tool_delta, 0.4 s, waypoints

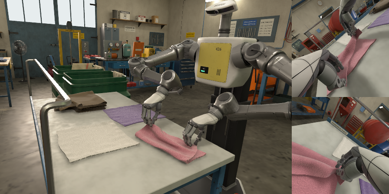R 46 364 866, 0 100 0, -85 0 -53, 0, tips 18 49 132, 27 63 136, 7 63 135, -11 56 131. L 222 409 771, -20 98 -7, 92 21 33, 29, tips 15 -28 134, 25 -73 135, 7 -73 135, -11 -74 131. Base. Camera 1236, 1 26 96, 100 -4 0

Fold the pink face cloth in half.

R500500500t503528484i495479491m499488494r500500500 L500500504500500500499t500500500i500500500m500500500r500500500 B500500500
